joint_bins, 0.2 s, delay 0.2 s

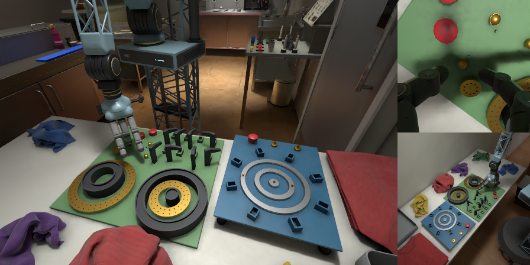R joints -22 37 0 132 0 11 -33, 488 182 63, -1 0 -100, 56 83 -1, 42, tips 0 -34 176, 30 122 159, 0 32 178, -30 122 159. Torso joints 574. Camera 889 744 533, -70 -39 -60, -47 88 -3

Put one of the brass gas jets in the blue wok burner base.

128 128 128 128 128 128 128 71 128 128 128 128 128 128 128 128 128 128 128 128 128
